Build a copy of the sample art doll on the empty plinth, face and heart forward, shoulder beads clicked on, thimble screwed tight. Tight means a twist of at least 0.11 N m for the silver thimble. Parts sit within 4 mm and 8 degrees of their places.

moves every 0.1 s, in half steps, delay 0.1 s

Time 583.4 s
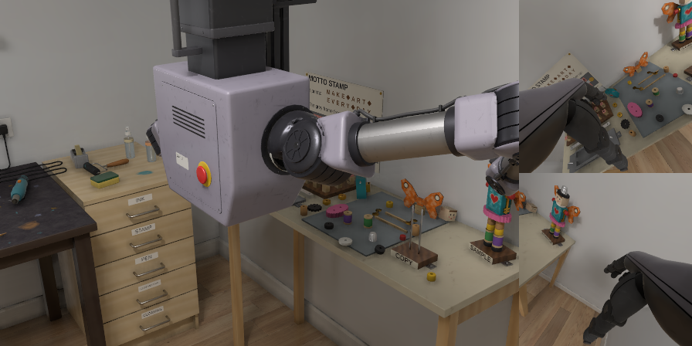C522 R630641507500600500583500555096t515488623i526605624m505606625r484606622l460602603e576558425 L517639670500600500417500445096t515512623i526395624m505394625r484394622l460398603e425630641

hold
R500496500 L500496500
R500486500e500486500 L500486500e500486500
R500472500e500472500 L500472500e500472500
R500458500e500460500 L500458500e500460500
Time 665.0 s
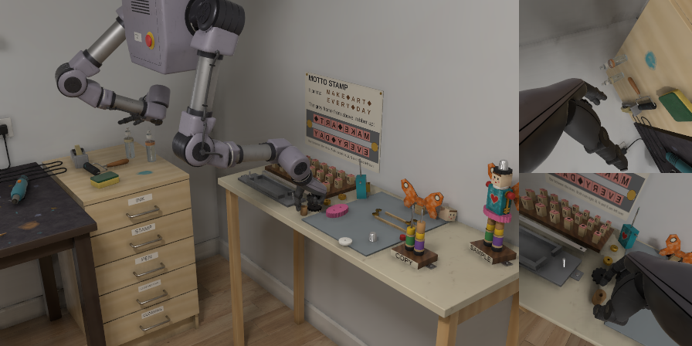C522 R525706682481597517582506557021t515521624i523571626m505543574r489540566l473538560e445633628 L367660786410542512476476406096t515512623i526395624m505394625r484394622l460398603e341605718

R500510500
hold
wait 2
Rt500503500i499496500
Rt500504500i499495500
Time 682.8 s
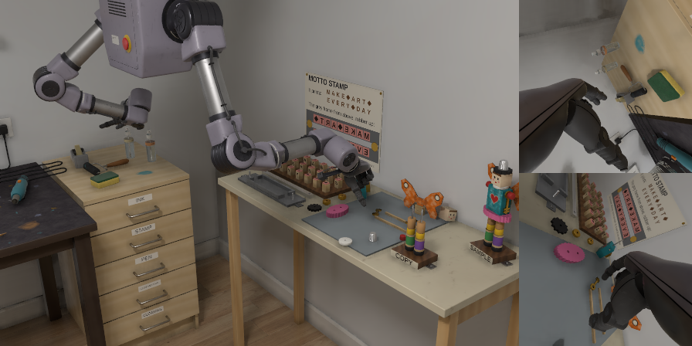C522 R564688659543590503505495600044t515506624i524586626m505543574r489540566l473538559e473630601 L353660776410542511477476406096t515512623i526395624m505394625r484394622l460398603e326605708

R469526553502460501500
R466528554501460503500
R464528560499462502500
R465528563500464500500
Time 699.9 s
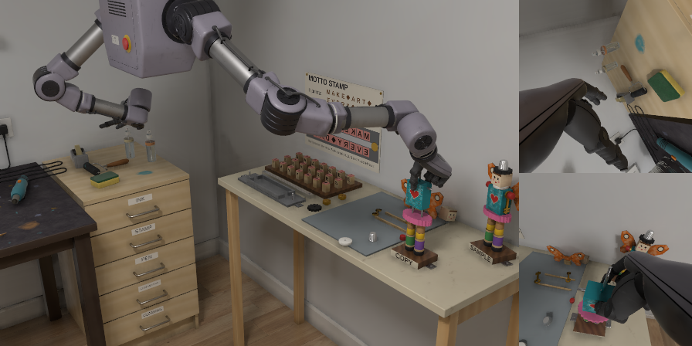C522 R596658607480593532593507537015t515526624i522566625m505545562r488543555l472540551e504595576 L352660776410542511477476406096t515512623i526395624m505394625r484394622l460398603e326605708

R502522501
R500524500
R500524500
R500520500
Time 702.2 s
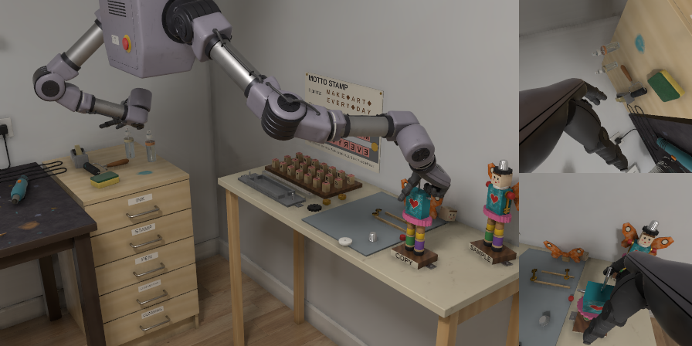C522 R596665607481593533593507536069t515488623i525600626m505543574r489540566l473538559e504599580 L352660776410542511477476406096t515512623i526395624m505394625r484394622l460398603e326605708

R505420487498494499500t500508501i500494499
R491412507498484499500t500510501i499491500
R471432541498472499500t500511500i499491497
R452456569496464500500i499491493
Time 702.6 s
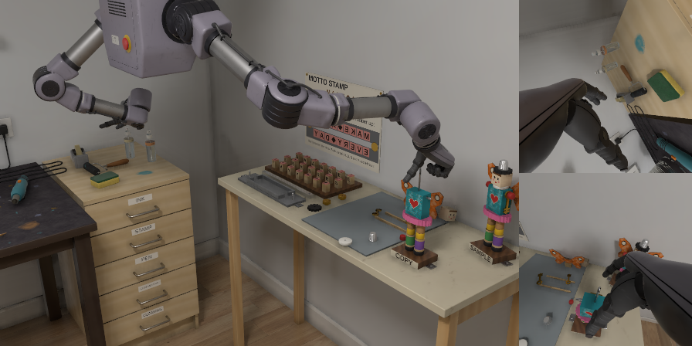C522 R595647608479593529589506546053t515499626i524590626m505543574r489540566l473538559e504588572 L353660776410542511477476406096t515512623i526395624m505394625r484394622l460398603e326605708

R442482582496462500500i500490489
R444490579497462498500t500502496i500491487
R447492578498460499500t500506492i499491491
R449496574498462499500t500509488i499491495
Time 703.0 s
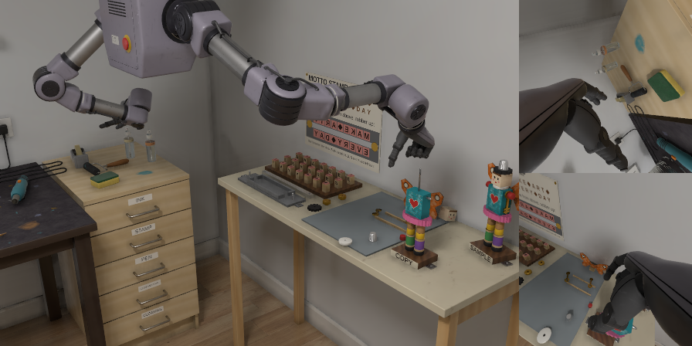C522 R583644624473594519573507568039t515506622i524577611m505543574r489540566l473538559e503589571 L353660776410542511477476406096t515512623i526395624m505394625r484394622l460398603e326605708

R452498574498462496500t500510487i499490499
R454502570498462496500t500509491i499490500
R456508567498462496500t500510496i500495500
R457516565497460498500t500510499i500495500
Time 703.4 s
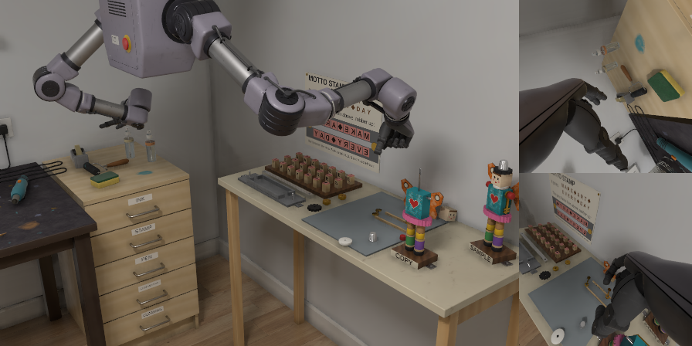C522 R574644637472595511555507583022t516517609i523566610m505543574r489540566l473538559e503595575 L353660776410542511477476406096t515512623i526395624m505394625r484394622l460398603e326605708

R456524562498460496500t500510500
R457528561499462497500t500503499i500497499
R459534557498462496500t501506497i499490495m500500498r500500498l500500498
R462538557498462496500t500497500i500499500m500501500r500501500l500500501
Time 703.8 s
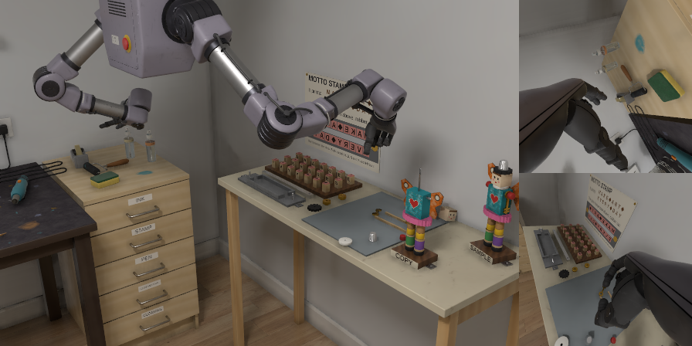C522 R564650651473596500527507596009t516528608i522560608m505543574r489540566l473538559e501611591 L353660776410542511477476406096t515512623i526395624m505394625r484394622l460398603e326605708

R464540553498462496500t500500501r500500501l500500501
R464542549499462497500t499501501m500500501r500500501l500500501
R463542550500462496500t501508497i500494497m500500499r500500499l500500498
R463544550499462495500t500502500i500501500m500499500r500499500l500500499
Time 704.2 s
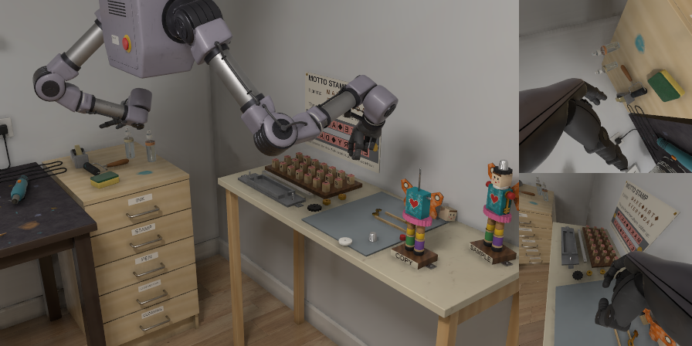C522 R557659662477597493500507600007t516530608i522560609m505544574r489540566l473538559e499620607 L353660776410542511477476406096t515512623i526395624m505394625r484394622l460398603e326605708

R463544550499462495500t500501501r500500501
R462544552500462496500m500500501r500500501l500500501
R463544550500462496500
R461546554500462496500
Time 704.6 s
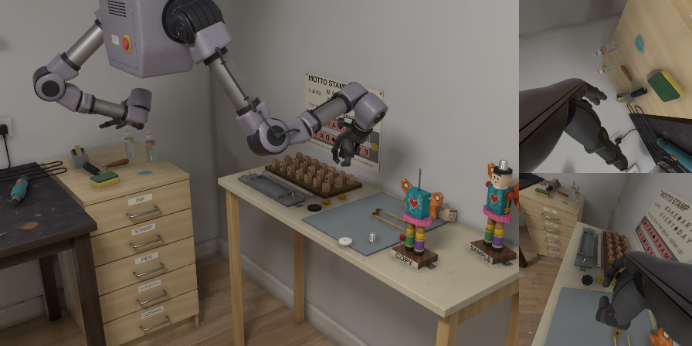C522 R550669672484598487473508596007t516531609i522562609m505543574r489540566l473538559e494627624 L353660776410542511477476406096t515512623i526395624m505394625r484394622l460398603e326605708

R460546556500462496500
R459548555500462496500
R459548557501462494500
R457550558503462495500
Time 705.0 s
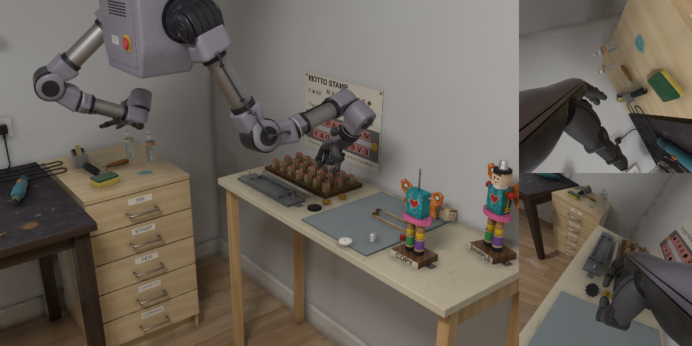C522 R542679684491598485448508585007t516531609i522562609m505543574r489540566l473538559e489629640 L353660776410542511477476406096t515512623i526395624m505394625r484394622l460398603e326605708

R455554561502462497500
R455556561502462497500
R450560568503462495500
R450558568503466495500
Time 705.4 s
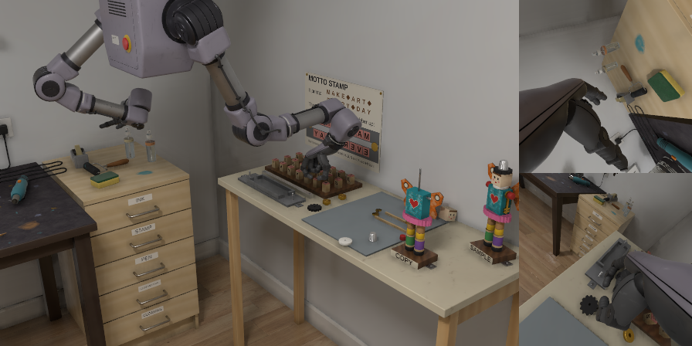C522 R533689695496599485429508570007t516531609i522562609m505544574r489540566l473538559e485628652 L353660776410542511477476406096t515512623i526395624m505394625r484394622l460398603e326605708

R458548556502476497500
R469534540501486498500
R486518520
R496506507
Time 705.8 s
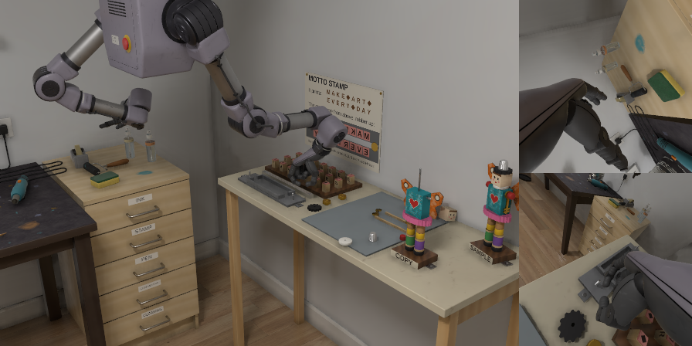C522 R526698706500599486419509558007t516531609i522562609m505544574r489540566l473538559e482626664 L352660776410542511477476406096t515512623i526395624m505394625r484394622l460398603e326605708

hold
hold
hold
B504494500
B510484500
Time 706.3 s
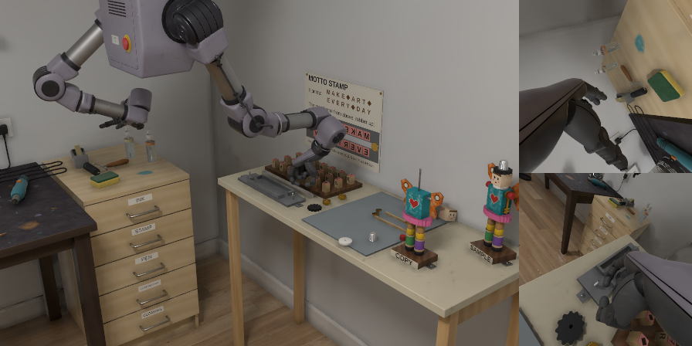C522 R526698706501599486419509558007t516531609i522562609m505544574r489540566l473538559e481625665 L352660776410542511477476406096t515512623i526395624m505394625r484394622l460398603e326605708

B518473500
B525463501
B530455501
B533449501
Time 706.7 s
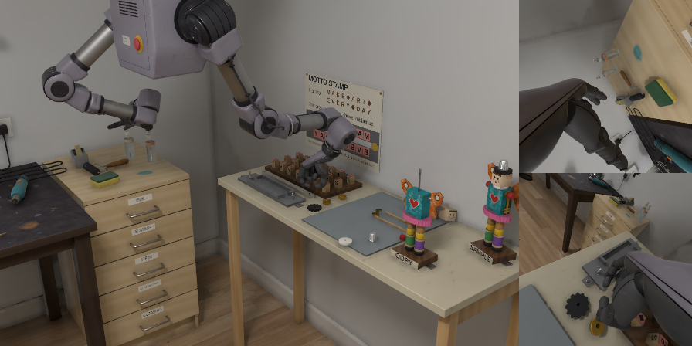C522 R536699702501599486419509558007t516531609i522562609m505544574r489540566l473538559e492625660 L363660771410542511477476406096t515512623i526395624m505394625r484394622l460398603e337605703

B535446500
B536445501
B535447501
B531452501
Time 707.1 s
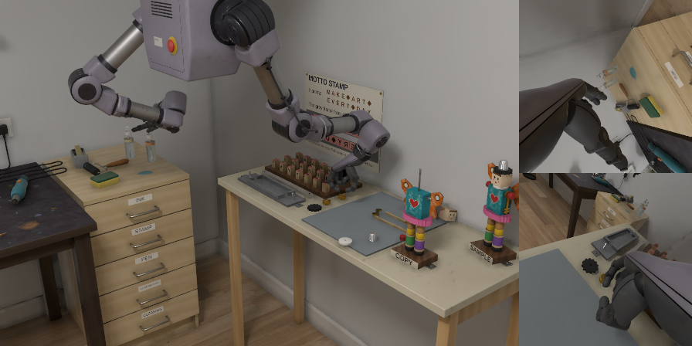C522 R561698691501599486419509558007t516531609i522562609m505544574r489540566l473538559e517625650 L388660760410543511477476406096t515512623i526395624m505394625r484394622l460398603e361605692

B526460500
B521468500
B515478500
B507490500
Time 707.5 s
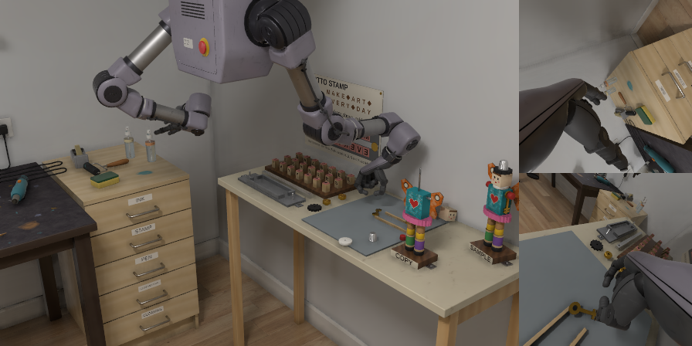C522 R581698683501599486419509558007t516531609i522562609m505544574r489540566l473538559e536625641 L407661752410542511477476406096t515512623i526395624m505394625r484394622l460398603e381605684

hold
hold
hold
hold
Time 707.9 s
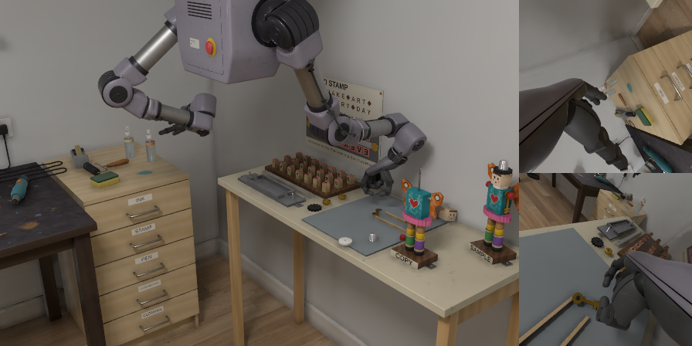C522 R583699682500599486419509558007t516531609i522562609m505544574r489540566l473538559e539625640 L409660751410542511477476406096t515512623i526395624m505394625r484394622l460398603e384605683

hold
R502522497
R505544491
R504554489
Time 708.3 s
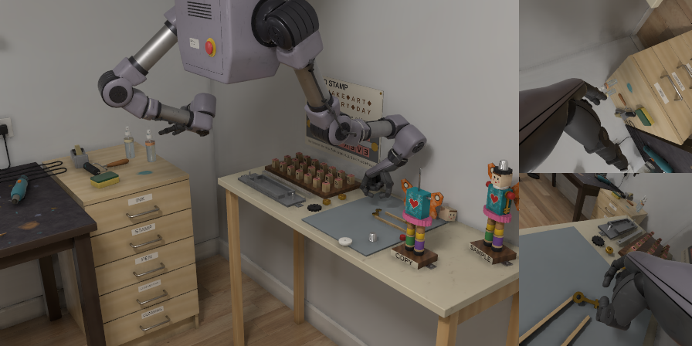C522 R583702681500599486419509558007t516531609i522562609m505544574r489540566l473538559e540625640 L409660751410542511477476406096t515512623i526395624m505394625r484394622l460398603e384605683

R502548492500500500500
R500540496
R502526497
R501514498
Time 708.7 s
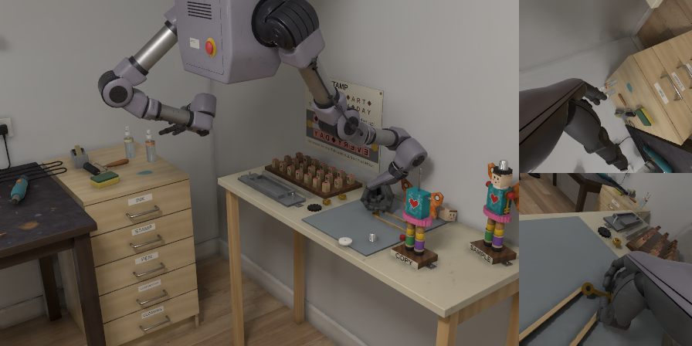C522 R584711680500599486419508558007t516531609i522562609m505544574r489540566l473538559e545622642 L410660751410542511477476406096t515512623i526395624m505394625r484394622l460398603e384605683

hold
hold
Rt499499500
Rt499502500i500499500
Rt499505500i499495500
